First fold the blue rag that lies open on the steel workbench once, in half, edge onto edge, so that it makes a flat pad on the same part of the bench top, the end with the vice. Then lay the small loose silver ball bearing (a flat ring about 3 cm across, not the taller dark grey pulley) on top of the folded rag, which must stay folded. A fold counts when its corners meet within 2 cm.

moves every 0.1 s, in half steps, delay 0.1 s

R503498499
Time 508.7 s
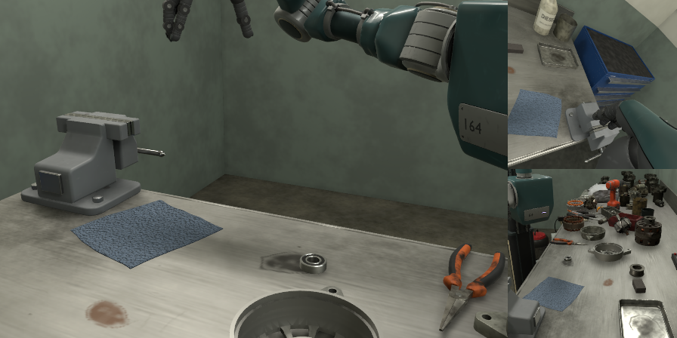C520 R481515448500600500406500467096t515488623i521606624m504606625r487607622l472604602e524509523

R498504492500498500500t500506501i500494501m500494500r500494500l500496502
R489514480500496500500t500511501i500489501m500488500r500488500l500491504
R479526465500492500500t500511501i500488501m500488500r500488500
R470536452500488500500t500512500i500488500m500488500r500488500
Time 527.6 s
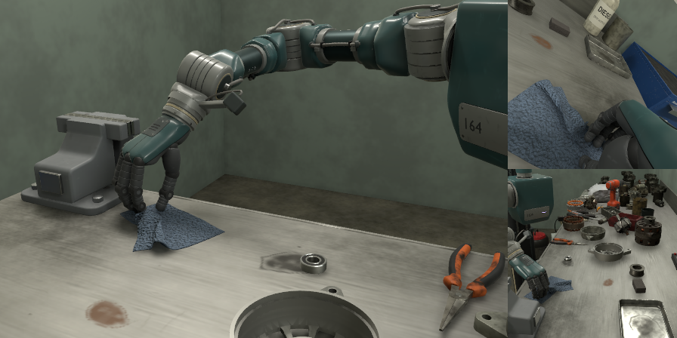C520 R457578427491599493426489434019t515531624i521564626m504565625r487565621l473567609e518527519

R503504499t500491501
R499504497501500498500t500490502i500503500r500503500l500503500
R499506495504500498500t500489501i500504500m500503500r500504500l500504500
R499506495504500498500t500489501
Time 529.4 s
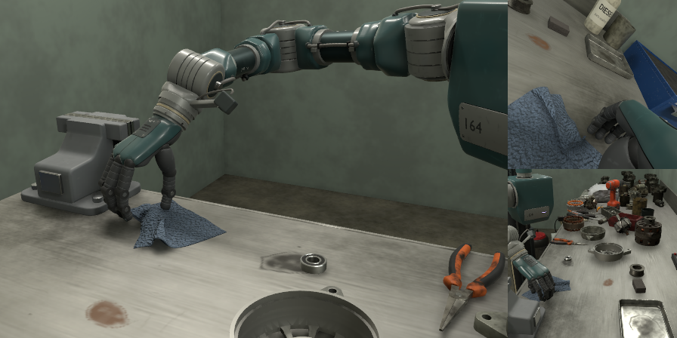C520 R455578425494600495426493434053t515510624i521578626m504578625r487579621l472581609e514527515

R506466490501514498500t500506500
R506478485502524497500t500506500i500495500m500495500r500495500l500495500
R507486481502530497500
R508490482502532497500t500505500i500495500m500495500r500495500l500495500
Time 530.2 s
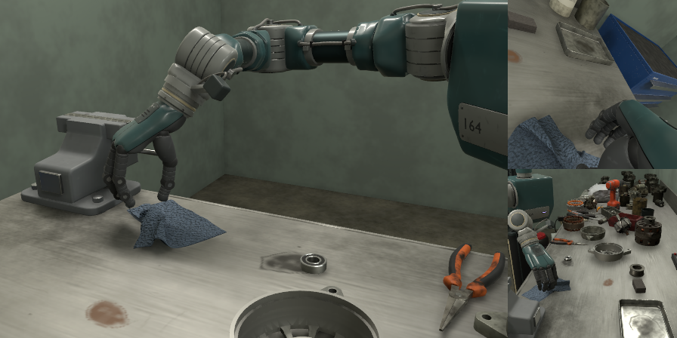C520 R456571419498600499407498464033t515521624i521569626m504570625r487570621l472572609e507526507

R503498490500526496500t500508499i500496499m500497500e484494479
R504500493500524496500t500501500i500500499m500499500
R504502498502524497500i500502500
R504504498502524497500m500501500
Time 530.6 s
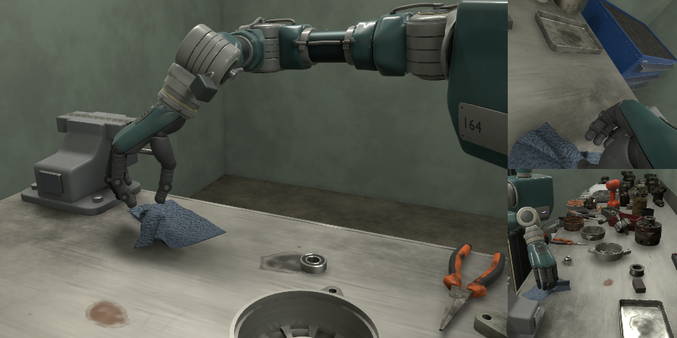C520 R457571417502600500402502482027t515526624i521567625m504568625r487570621l472572609e503525502

R501504498502524497500t500499500
R501504498502522497500
R503508499501520498500
R503512499501516498500
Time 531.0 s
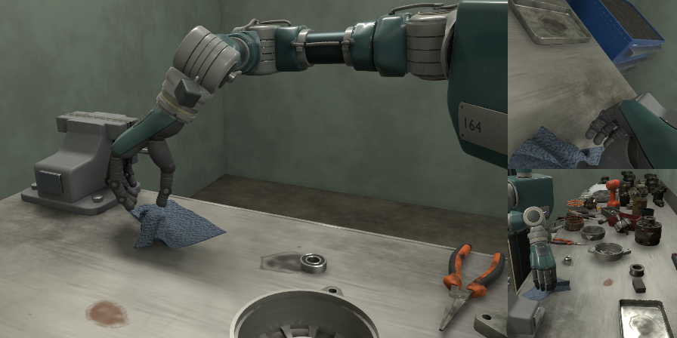C520 R457572417504600500400504501030t515524624i521569625m504569625r487570621l472572609e500526497

R504520498501510498500
R503524499t500502500i500498500m500498500r500498500l500497500
R504518498t500503500m500499500r500497500
R505508499t500508498i500496499m500498499r500494500l500494500
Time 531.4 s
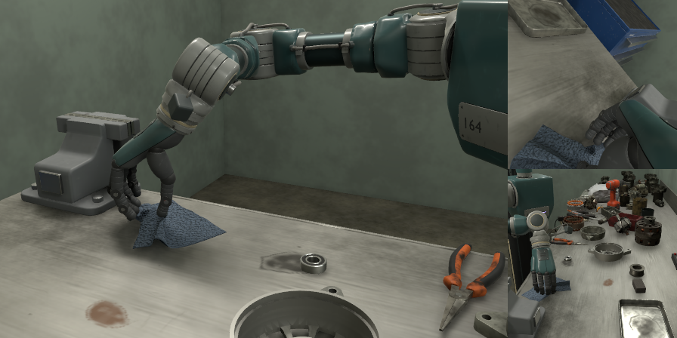C520 R457576417505600500400505506027t515526624i521568625m504568625r487569621l472570609e499528496

Rt500503500i500496500m500497500r500497500l500497500
R505498499t500503500i500498500m500499500r500495500l500496500
R505498499t501508498i500495499m500497499l500497500
R507498500t502517494i500491497m500495498r500496500l500496500
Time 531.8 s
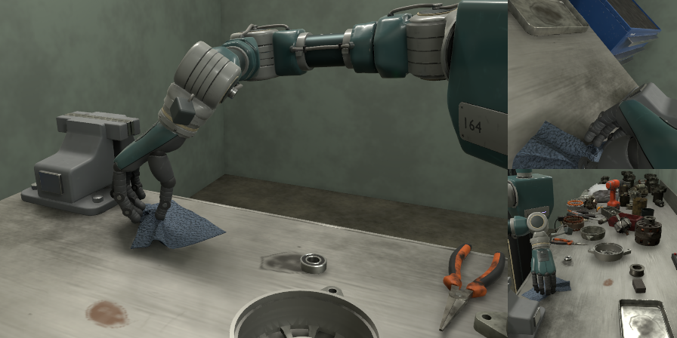C520 R457577417505600500400505505020t515530624i521565625m504566625r487564621l472566609e499528496

Rt501516495m500495499r500497500
R505498499i500494499
R505498499m500497500r500498500l500498500
R505500499t500505499i499495499r500498500l500497500
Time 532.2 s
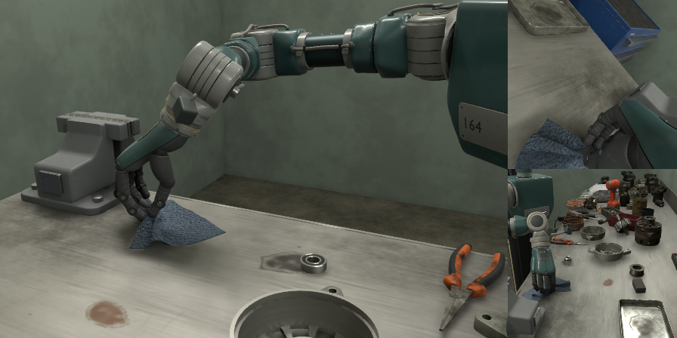C520 R458577417505600500400505505001t516544620i521558624m504561624r487560621l472562609e499528496

R505500499t500506498i499494498m500497499r500497500
R505500499m500497499r500497500l501497500
Rt501507498i500493498m500497500
hold
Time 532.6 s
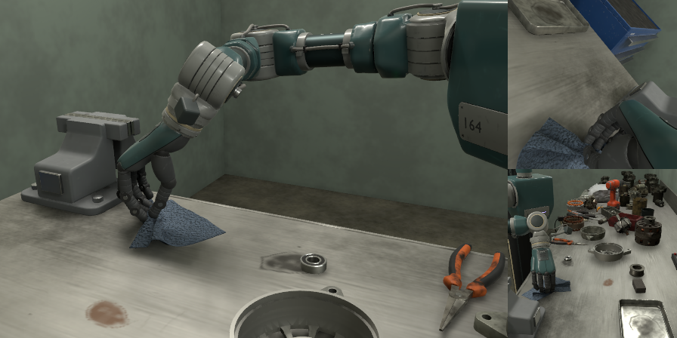C520 R459577417505600500400505505000t516544620i521558624m504557623r487557621l473558609e499528496

R503498499i500492498m500498500r500498500l500499500
Rt501508497m500498499l500498500
Ri500491497m500497499r500498500
Rt501509497l500498500
Rm500498500r500499500
R504496498500494500500i499491497m500498500r500499500
R504492498499488502500t500509496i499490497r500499500l500499500
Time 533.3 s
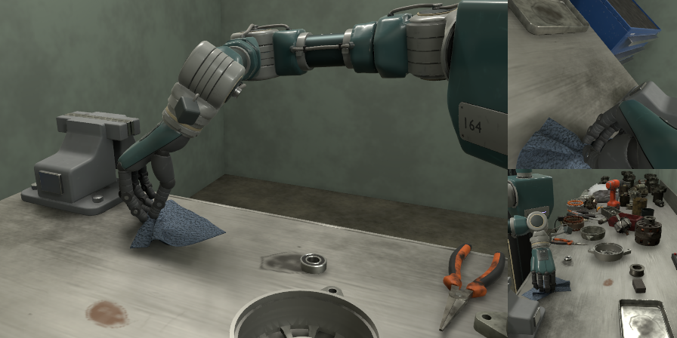C520 R459577417505600500400505505000t517545621i522558625m504556624r487554621l473556609e499528496

R504490498499486502500t500510496m500497499r500499500
R502490497499486502500r500499500l500499500
R502490497500484500500i499489496r500499500l500499500
R502490497500484500500m500497499r500499500
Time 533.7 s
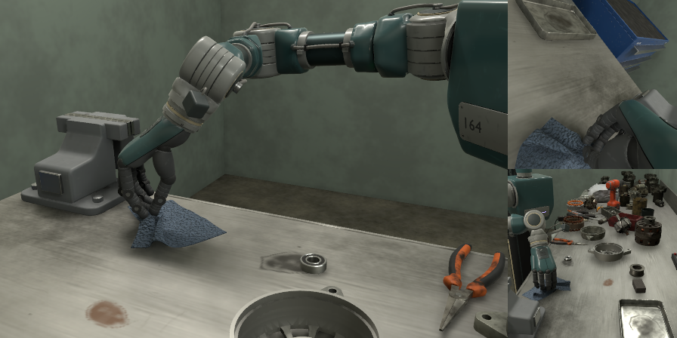C520 R459575417504600500400504494000t516544621i521557625m504555624r487553621l473555609e500527498

R504490498501484503500
R504490498501486503500
R502490497499486502500
R502492497499484502500
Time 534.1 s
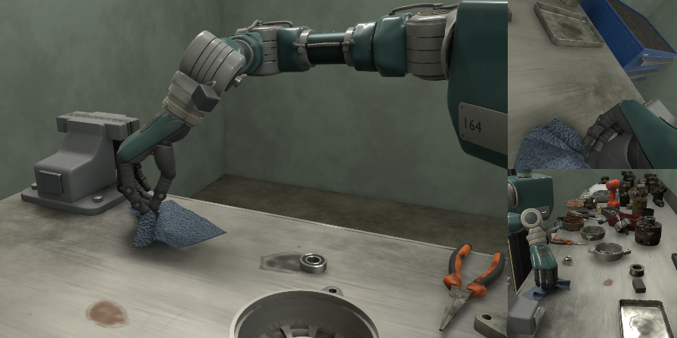C520 R459573416503600501401504483000t516544621i521557625m504554624r487552621l472554609e501526500

R502492497499484502500
R504492498499484502500
R504494498499486502500
R505494496499486502500
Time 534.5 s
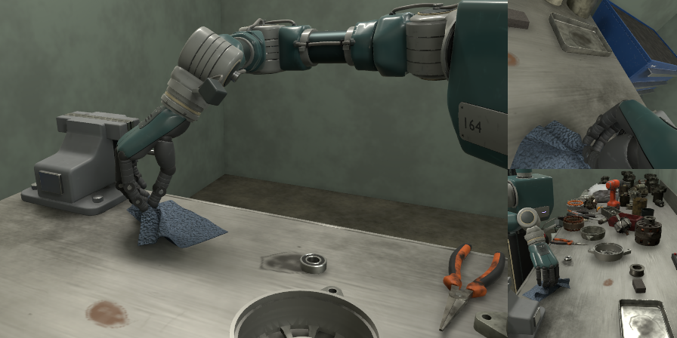C520 R459572416502600501404502472000t516544621i521557625m504554624r487552621l472554609e503526502

R503494495499484502500
R502494497499484502500
R502494497499486502500
R504494498499486502500
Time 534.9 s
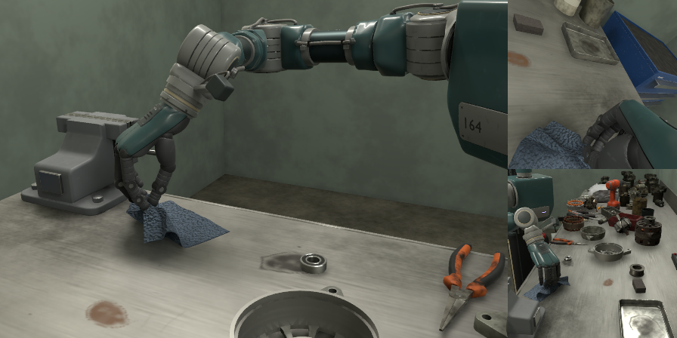C520 R459571415501600500408501461000t516544621i521557625m504554624r487552621l472554609e504526504

R502494497499484502500
R502494497499484502500
R502494497502486501500
R504494498500488500500
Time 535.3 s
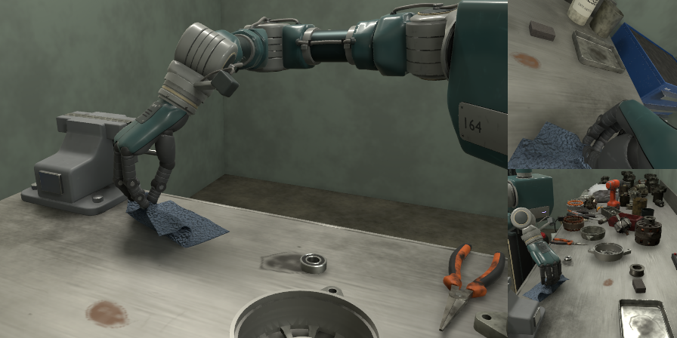C520 R459570415500600500413500451000t516544621i521557625m504554624r487552621l472554609e505525505

hold
R503498499499498502500
hold
hold
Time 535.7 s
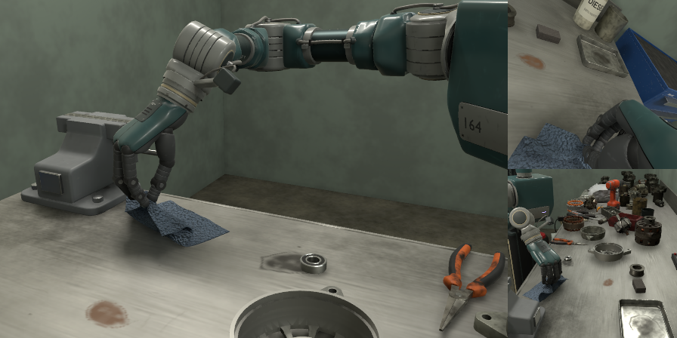C520 R459569414500600500415500447000t516544621i521557625m504554624r487552621l472554609e505525506

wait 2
R507496500498496503500
R511492502495492509500
R513492505491492511500
R514492504491490511500
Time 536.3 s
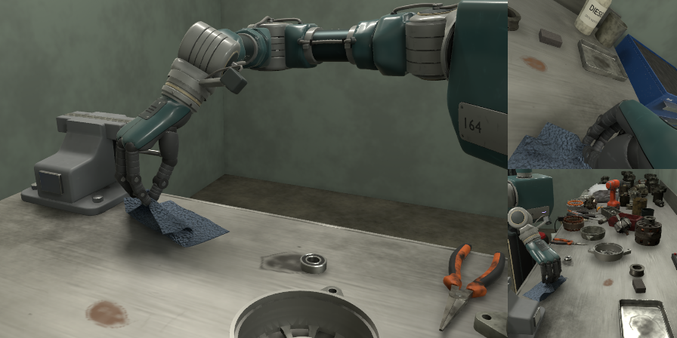C520 R460568415495600496417493444000t516544621i521557625m504554624r487552621l472554609e508525509

R514492504491490511500
R514492504490490513500
R516496505490490513500
R515498506491490511500
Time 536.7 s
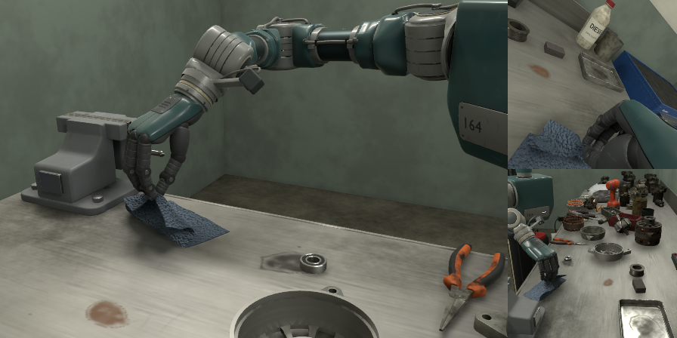C520 R462567416487599490422484439000t516544621i521557625m504554624r487552621l472554609e512526513

R518500508491492511500
R522502510490492513500
R525506512488492512500
R524510514488492512500
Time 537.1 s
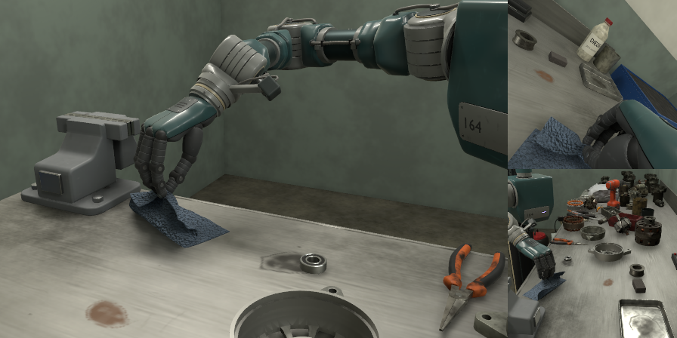C520 R466567417480596482428473436000t516544621i521557625m504554624r487552621l472554609e518526519

R526516515490496508500t501511495l500499500
R526522515494500506500
R524524514498504503500
R521524512499504502500
